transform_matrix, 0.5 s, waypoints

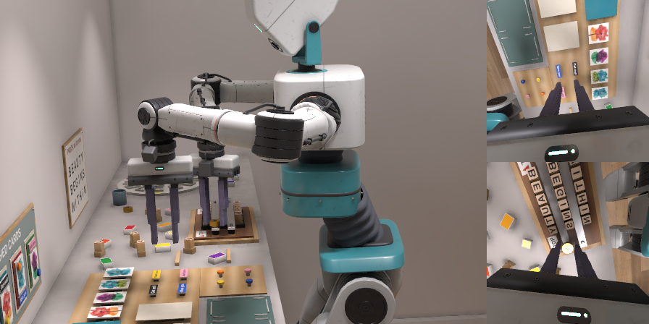R 306 48 875, 0 0 -100, -96 28 0, 35. L 359 380 942, 0 0 -100, 99 15 0, 31. Base. Camera 24 1797 1422, 11 -97 -22, -99 -11 -4
right matrix: -0.284 -0.959 -0.004 0.306 -0.959 0.284 0.001 0.048 0.000 0.004 -1.000 0.875; gripper: 0.035
left matrix: -0.150 0.989 -0.001 0.359 0.989 0.150 -0.001 0.380 -0.001 -0.001 -1.000 0.942; gripper: 0.031
base: 0.000 0.000 0.000

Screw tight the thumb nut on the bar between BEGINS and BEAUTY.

right matrix: 0.700 -0.714 0.000 0.306 -0.714 -0.700 0.002 0.048 -0.002 -0.002 -1.000 0.875
